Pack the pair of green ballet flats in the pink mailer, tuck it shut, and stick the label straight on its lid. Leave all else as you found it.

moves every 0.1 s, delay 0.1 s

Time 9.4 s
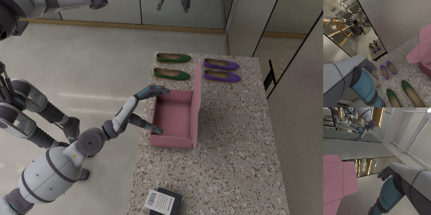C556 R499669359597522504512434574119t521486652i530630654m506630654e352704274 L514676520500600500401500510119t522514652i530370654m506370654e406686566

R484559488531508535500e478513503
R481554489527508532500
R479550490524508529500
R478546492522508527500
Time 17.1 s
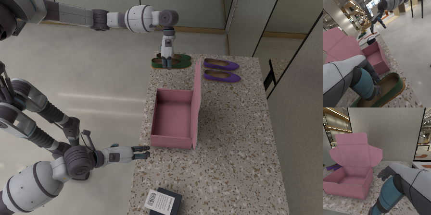C556 R467734353523580555597486481119t521486652i530630654m506630654e327714277 L506737478499600501489499599006t521458652i529433654m506431654e409711545

L496496432499466499500
L497497432500466499500
L501498433500466499500
L506499432500466498500
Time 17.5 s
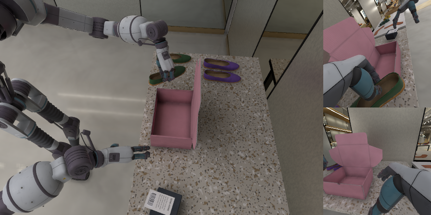C556 R467734353523580555597486481119t521486652i530630654m506630654e327714277 L504736451498600501445498584006t521458652i529433654m506431654e408720536

L510501432500466498500
L512502432500466498500t502476492
L512502433500467499500
L511502436501469499500
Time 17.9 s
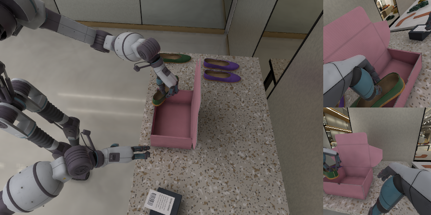C556 R467734353523581555597486481119t521486652i530630654m506630654e327714277 L507736424499600500413499549006t521458652i529433654m506431654e414727514

L510501446501474499500e515500439
L508500461501481498500e516491462
L505501478501488499500e513489483
L502501492e507493494
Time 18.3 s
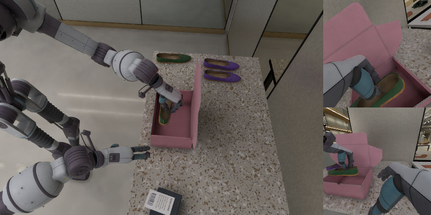C556 R467734352523580555597486481119t521486652i530630654m506630654e327713277 L511736402499600499401499514006t521458653i529433654m506431654e420727490

Le502498499
hold
hold
L499506499
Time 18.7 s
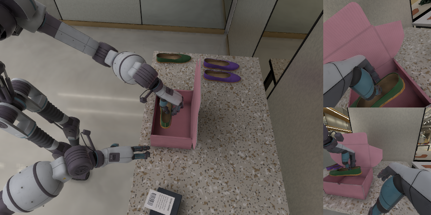C556 R467734353523580555597486481119t521486652i530630654m506630654e327713277 L511736400500600500400500510006t521458653i529433654m506431654e422726489

L498515500m501510495
L497528501501501500500
L496537501
L495544501500501500500
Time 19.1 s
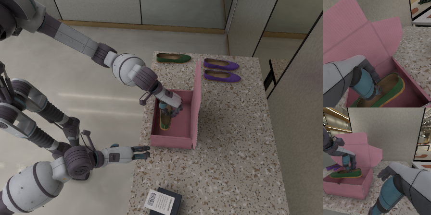C556 R467734353523580555597486481119t521486652i530630654m506630654e327713277 L511740400500600500400500510006t521458653i529433654m506431654e420728490

L496545501500501500500e484514507
L496543501e486512507
L495539501e487510505
L493531500
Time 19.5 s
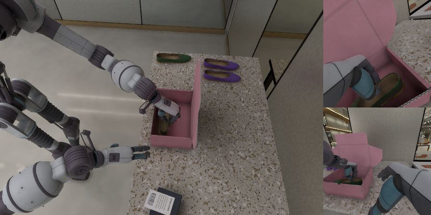C556 R467734353523580555597486481119t521486652i530630654m506630654e327714277 L509760401500600501401500511006t521458653i529433654m506431654e414733492

L493523500
L494516500
L495510500
hold
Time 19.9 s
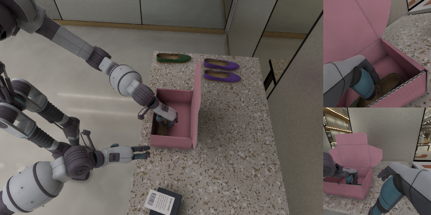C556 R467734353523580555597486481119t521486652i530630654m506630654e327713277 L506770401500600501401500511006t521459653i529433654m506431654e409737493

hold
hold
hold
L501503500t501482494i500512495m500508496
L502503500t500494499i500504499m500503499
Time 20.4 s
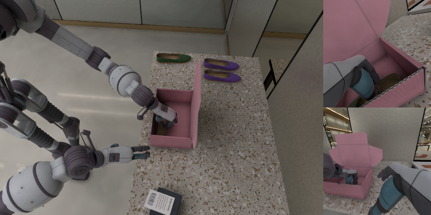C556 R467734353523580555597486481119t521486652i530630654m506630654e327713277 L506771401500600501401500511006t521459653i529433654m506432654e409737493

L503501500t500501500i500499500m500499500
L503497500
L504486500i500499500m500499500
L504473500t500499499i500499500m500499500
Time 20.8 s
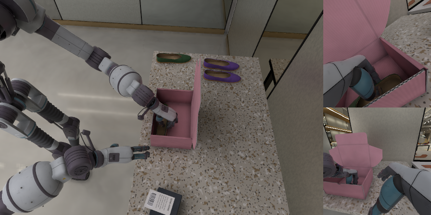C556 R467734353523580555597486481119t521486652i530630654m506630654e327714277 L507770401500600501401500511010t521462653i529432654m506431654e409737492

L503468501t500502500i500497500m500497500
L500470502500501500500t500505500i500490500m500491500
L500462505500502500500t500509500i500485499m500488500e513488507
L500450509500503500500t500510500i500486500m500487500
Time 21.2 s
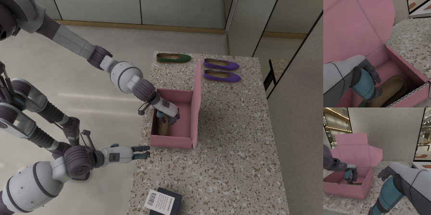C556 R467734353523580555597486481119t521486652i530630654m506630654e327713277 L508760401500600500401500512016t521463653i529428654m506427654e412734492

L501447518500506500500t500508500i501490500m500490500
L501456529500509501500t500504500
L502471545500514501500t500501500
L502485558500518501500t501499500
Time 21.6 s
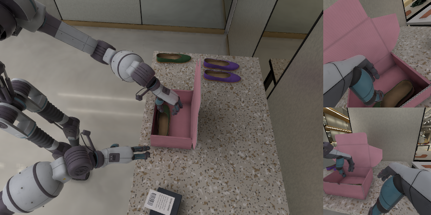C556 R467734352523580555597486481119t521486652i530630654m506630654e327713277 L508740408501600500402501520040t521473653i530413654m506413654e418728499

L502498567500520501500e486487566
L502502570500521501500
L502505571500522501500
L502507570499522501500
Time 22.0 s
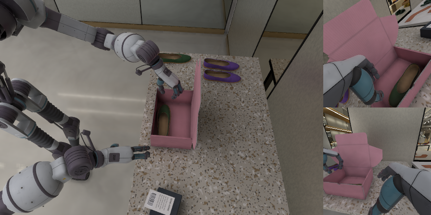C556 R467734353523580555597486481119t521486652i530630654m506630654e327713277 L509737429500600501409500542040t522473653i530412654m506412654e414723523

L502509570499522501500
L503509570500522501500
L503509570500522500500
L502510570500521501500
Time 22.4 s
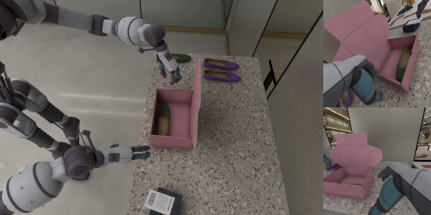C556 R467734353523580555597486481119t521486652i530630654m506630654e327713277 L510740460500600501429500570040t522473653i530412654m506412654e406716544

L502510570499521501500
L502509569500521501500
L502509569500521501500
L502510568501522501500
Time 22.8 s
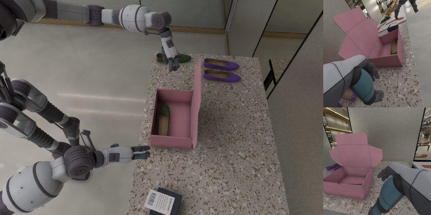C556 R467734353523580555597486481119t521486652i530630654m506630654e327713277 L511743488501600500453500588040t522473653i530412654m506412654e401708556

L502511568501521501500
L502513564501520501500
L501520553501516501500
L501528538501512501500
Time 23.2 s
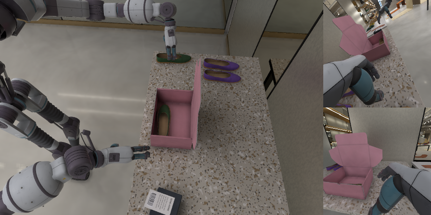C556 R467734353523580555597486481119t521486652i530630654m506630654e327713277 L512747512501600500478500597040t522473653i530412654m506412654e402702559

L500530521501507501500
L500525508
L500515501
hold
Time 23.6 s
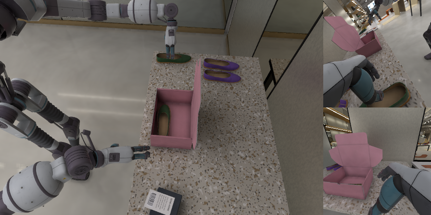C556 R467734353523580555597486481119t521486652i530630654m506630654e327714277 L512758525500600499493501600040t522473653i530412654m506412654e405703557

hold
hold
hold
L501507500t500497500i500502500m500503500
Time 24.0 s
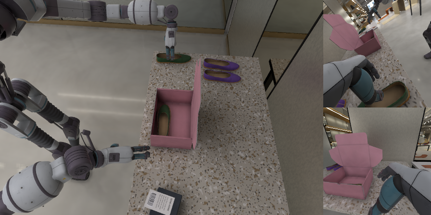C556 R467734353523580555597486481119t521486652i530630654m506630654e327713277 L512759525500600500493500600040t522473653i530412654m506412654e405703557

L501515500t500495500i500504500m500505500
L501523500
L501526500t500496500i500504500m500505500
L500522500t500497500i500504500m500505500
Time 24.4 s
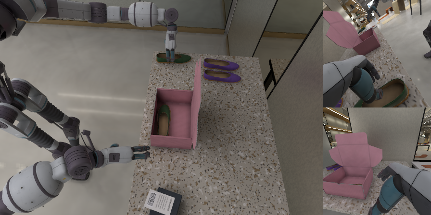C556 R467734353523580555597486481119t521486652i530630654m506630654e327713277 L513766526500600500493500600032t522468653i530416654m506417654e405705555

L500515499t500497500i500504500
L500506500t499497500i500504500m500505500
Lt499497500i500504500m499505500
Lt500496500i500504500m499505500
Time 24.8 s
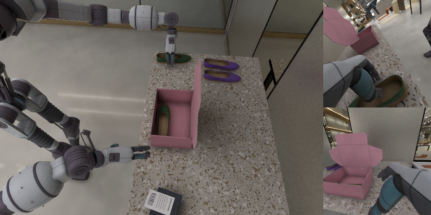C556 R467734353523580555597486481119t521486652i530630654m506630654e327713277 L513771525500600500493500600023t521465653i530421654m506423654e406707553

Lt500496500i500504500m500505500
Lt500496500i500504500m500505500
Lt500501500i500504500m500505500
Li500504500m500500499
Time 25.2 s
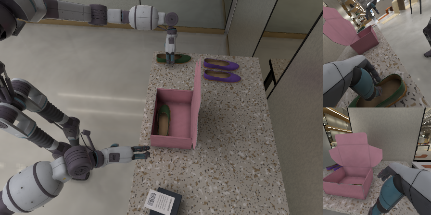C556 R467734353523580555597486481119t521486652i530630654m506630654e327713277 L513771525500600500493500600014t521461653i530426654m506428655e405707553

Lt500502500i500504500m500499500
Li500504500
Li500505500
Li500505500
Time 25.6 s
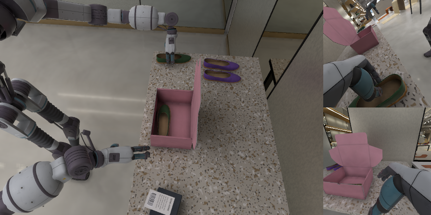C556 R467734353523580555597486481119t521486652i530630654m506630654e327713277 L513771525500600500493500600014t521463653i530431655m506428655e405707553

Lt500498500i500502500m500501500
Lt501488497i500505497m500504498
L500497500t502478494i499511495m501507497
L500492500t503473491i499516493m501508496
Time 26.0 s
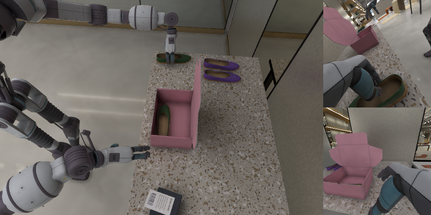C556 R467734353523580555597486481119t521486652i530630654m506630654e327713277 L512771525500600500493500600010t521461653i530433654m506430654e405707553

L499479499i499516493m501508496
L497465498500499499500t503475491i499518492m500509496
L494454490500496499500
L492452477500493500500
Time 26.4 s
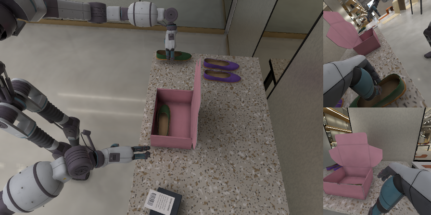C556 R467734353523580555597486481119t521486652i530630654m506630654e327713277 L512761525501600500491500600007t521459653i529433654m506430654e404705556

L493456461500488500500e488496513
L495465447500483500500e489500508
L495473438499480500500e491506502
L496478432499479500500e496510496
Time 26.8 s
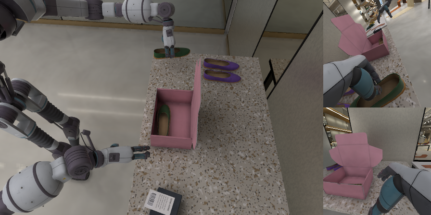C556 R467734353523580555597486481119t521486652i530630654m506630654e327713277 L509745508500600502473499596006t521458652i529433654m505431654e400703561

L496483430499478499500
L495486429499478499500
L496487429499477499500
L497489428499477499500
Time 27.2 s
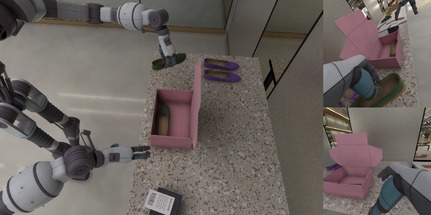C556 R467734353523580555597486481119t521486652i530630654m506630654e327714277 L507738480500600501445499583006t521458652i529433654m505431654e400708558

L500493428499477499500
L503496428499478499500
L505499428500478500500
L506500428500477499500
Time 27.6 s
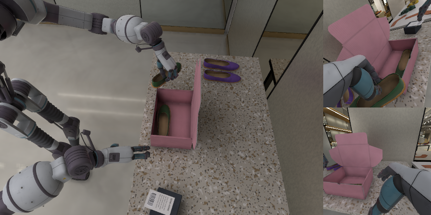C556 R467734353523581555597486481119t521486652i530630654m506630654e327714277 L507736451500600500421500562006t521458652i529433654m505431654e407715544

L507501428500477499500
L507502428500477499500
R500500500500500500500 L507501429501478500500
L506502432501479500500
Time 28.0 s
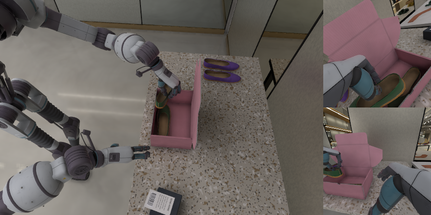C556 R467734353523581555597486481119t521486652i530630654m506630654e327714277 L509736422500600499406500534006t521458652i529433654m505431654e416723519

L506501443501482499500
L504502458501487499500
R499499500 L502501476501492499500
L501500490
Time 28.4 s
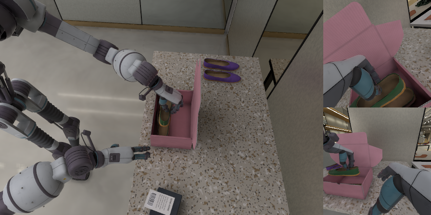C556 R467734352523581555597486481119t521486652i530630654m506630654e327714277 L511736401500600500401500512006t521458652i529433654m505431654e422725494

hold
hold
hold
L504505500500500498500
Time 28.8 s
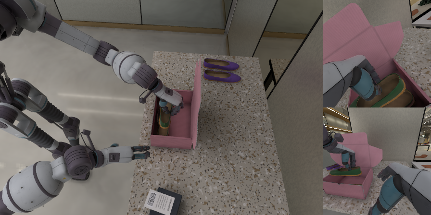C556 R467734353523581555597486481119t521486652i530630654m506630654e327713277 L511736400501600500401501510006t521458652i529433654m505431654e423725491

L509511500500501494500
L516522500500502489500
L521530499499502485500e487511511
L521538499499501484500e484513510
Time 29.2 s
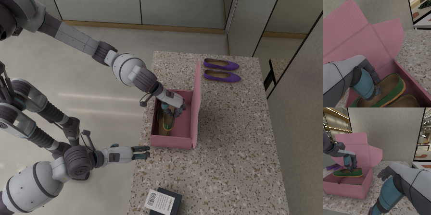C556 R467734352523581555597486481119t521486652i530630654m506630654e327713277 L516742400511599500401511512006t521458652i529433654m505431654e421727492

L519541499499501485500
L514539499499501489500
L509536500499501492500
R500500500 L505529500
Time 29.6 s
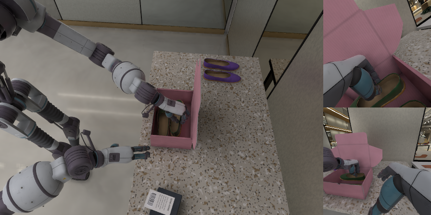C556 R467734353523581555597486481119t521486652i530630654m506630654e327713277 L524758399528596498405528512006t521458652i529433654m505431654e415732495

L502526500
L501517500
L500513500e499501500
hold
